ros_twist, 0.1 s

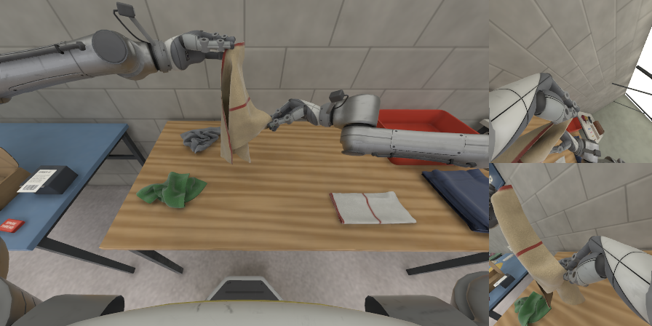R 576 -88 309, -12 84 -53, 98 17 5, 0, tips 18 49 134, 26 57 136, 4 47 133, -11 50 131. L 602 37 512, -26 -96 0, -96 26 0, 0, tips 18 -48 134, 27 -54 135, 7 -52 136, -11 -51 131. Base. Head 0 49. Camera 134 -1 621, 66 0 -75, 0 -100 0

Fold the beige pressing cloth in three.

right_twist: {linear: {x: -0.005, y: -0.045, z: 0.053}, angular: {x: -0.31, y: -0.17, z: -0.05}}
right_gripper: {position: 0.000}
right_thumb: {thumb_x: 0.000, thumb_y: 0.000, thumb_z: 0.000}
right_index: {index_x: 0.000, index_y: 0.000, index_z: 0.000}
right_middle: {middle_x: 0.000, middle_y: 0.000, middle_z: 0.000}
right_ring: {ring_x: 0.000, ring_y: 0.000, ring_z: 0.000}
left_twist: {linear: {x: -0.011, y: 0.066, z: -0.016}, angular: {x: 0.00, y: 0.00, z: 0.00}}
left_gripper: {position: 0.000}
left_thumb: {thumb_x: 0.000, thumb_y: 0.000, thumb_z: 0.000}
left_index: {index_x: 0.000, index_y: 0.000, index_z: 0.000}
left_middle: {middle_x: 0.000, middle_y: 0.000, middle_z: 0.000}
left_ring: {ring_x: 0.000, ring_y: 0.000, ring_z: 0.000}
cmd_vel: {linear: {x: 0.000, y: 0.000}, angular: {z: 0.00}}
head: {pan: 0.00, tilt: 0.00}
